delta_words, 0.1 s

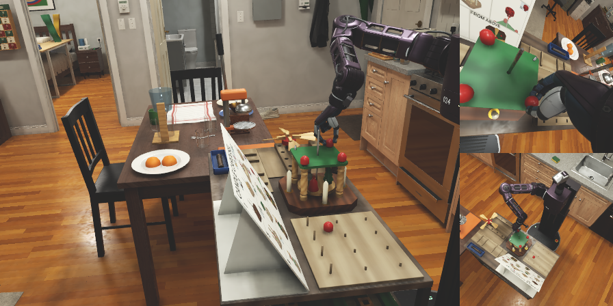R 290 452 1080, 23 97 -11, -89 25 37, 18, tips 13 23 105, 20 54 105, 5 55 105, -8 35 49, -18 34 44. Base. Camera 617, -2 40 91, 100 5 0

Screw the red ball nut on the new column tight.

R down 1 away 1 cw 8 close 15t502507499i499496498m500496498r500499501l501499501 B500500500
